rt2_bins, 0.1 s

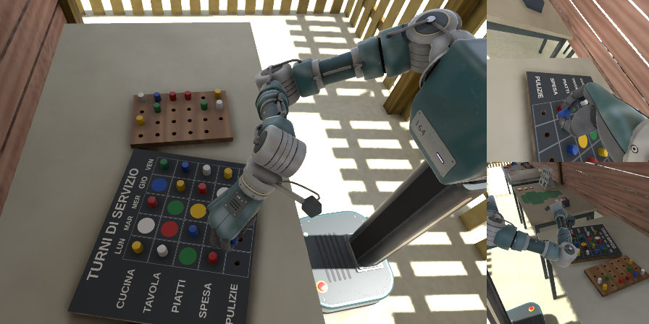R 513 97 109, 0 0 -100, 86 52 0, 13, tips 15 31 124, 24 59 125, 6 59 125, -10 43 56, -22 41 51. Base. Camera 574 315 715, -16 -55 -82, -98 18 7

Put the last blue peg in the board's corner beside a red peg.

0 126 133 119 128 128 128 255 128 128 128 128 128 128 128 128 128 128 128 128 128 128 128 128 128 128
